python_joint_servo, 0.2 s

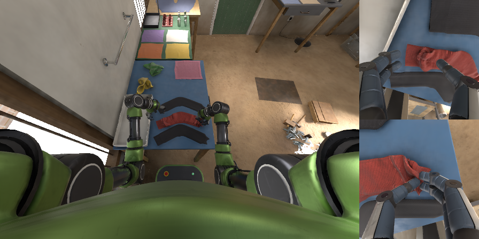R joints 1 -2 108 36 -90 115, 473 -162 787, 0 -2 -100, -36 -93 1, 0, tips 0 -7 143, 12 8 145, -12 7 144. L joints 2 1 114 39 -91 126, 497 152 852, 4 -8 -100, 47 -88 9, 66, tips 0 42 146, 12 -41 147, -12 -41 147. Torso joints 589. Base. Head 0 63. Camera 96 0 1575, 45 0 -89, 0 -100 0
right.servo_j([0.011, -0.030, 1.877, 0.633, -1.568, 2.011])
right.gripper.move(0.000)
right.move_thumb(0.000, -0.007, 0.143)
right.move_index(0.012, 0.008, 0.145)
right.move_middle(-0.012, 0.007, 0.144)
left.servo_j([0.030, 0.024, 1.986, 0.687, -1.583, 2.195])
left.gripper.move(0.066)
left.move_thumb(0.000, 0.042, 0.146)
left.move_index(0.012, -0.041, 0.147)
left.move_middle(-0.012, -0.041, 0.147)
torso.move(0.589)
base.move(0.000, 0.000, 0.000)
head.move(0.001, 1.101)

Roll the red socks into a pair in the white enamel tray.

right.servo_j([-0.075, 0.015, 1.886, 0.503, -1.628, 2.107])
right.move_thumb(0.000, -0.005, 0.142)
right.move_index(0.012, 0.006, 0.144)
right.move_middle(-0.012, 0.006, 0.144)
head.move(0.003, 1.100)
